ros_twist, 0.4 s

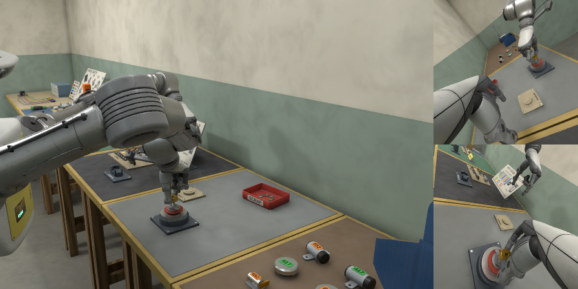R 517 41 75, 0 0 -100, 48 88 0, 11, tips 17 32 122, 18 70 123, 7 49 68, -11 47 60. L 586 322 158, 1 -2 -100, -49 87 -2, 45, tips 12 -9 134, 16 -92 135, 7 -47 80, -11 -43 71. Base. Camera 420 -1002 556, 20 93 -29, 98 -22 -1

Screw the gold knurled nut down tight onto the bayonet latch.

right_twist: {linear: {x: 0.000, y: 0.001, z: -0.016}, angular: {x: 0.00, y: 0.00, z: 0.00}}
right_gripper: {position: 0.000}
right_thumb: {thumb_x: 0.000, thumb_y: 0.000, thumb_z: 0.000}
right_index: {index_x: 0.000, index_y: 0.000, index_z: 0.000}
right_middle: {middle_x: 0.000, middle_y: 0.000, middle_z: 0.000}
right_ring: {ring_x: 0.000, ring_y: 0.000, ring_z: 0.000}
left_twist: {linear: {x: 0.000, y: 0.000, z: 0.000}, angular: {x: 0.00, y: 0.00, z: 0.00}}
left_gripper: {position: 0.045}
left_thumb: {thumb_x: 0.000, thumb_y: 0.000, thumb_z: 0.000}
left_index: {index_x: 0.000, index_y: 0.000, index_z: 0.000}
left_middle: {middle_x: 0.000, middle_y: 0.000, middle_z: 0.000}
left_ring: {ring_x: 0.000, ring_y: 0.000, ring_z: 0.000}
cmd_vel: {linear: {x: 0.000, y: 0.000}, angular: {z: 0.000}}
